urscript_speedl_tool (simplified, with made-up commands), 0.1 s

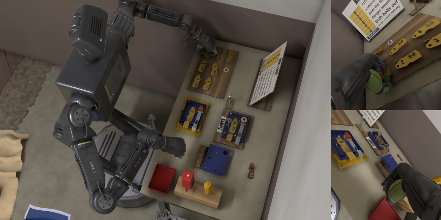R -74 1664 683, -1 100 -1, 100 1 8, 0, tips 21 44 80, 18 47 124, 6 44 74, -10 40 66, -22 39 60. L 85 1747 1239, 3 100 0, -94 3 34, 10, tips 17 -30 107, 17 -66 108, 6 -44 74, -10 -40 66, -21 -39 60. Base. Camera 1755, -6 88 47, 100 7 0

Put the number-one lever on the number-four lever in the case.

right: speedl(in_tool([0.000, 0.000, 0.000, 0.00, 0.00, 0.00]), a=5)
right: rq_move(255)
right: set_thumb([0.000, 0.000, 0.000])
right: set_index([0.000, 0.000, 0.000])
right: set_middle([0.000, 0.000, 0.000])
right: set_ring([0.000, 0.000, 0.000])
right: set_little([0.000, 0.000, 0.000])
left: speedl(in_tool([0.000, 0.000, 0.000, 0.00, 0.00, 0.00]), a=5)
left: rq_move(226)
left: set_thumb([0.000, 0.000, 0.000])
left: set_index([0.000, 0.000, 0.000])
left: set_middle([0.000, 0.000, 0.000])
left: set_ring([0.001, 0.000, -0.010])
left: set_little([0.006, 0.000, -0.012])
set_base([0.000, 0.000, 0.00])
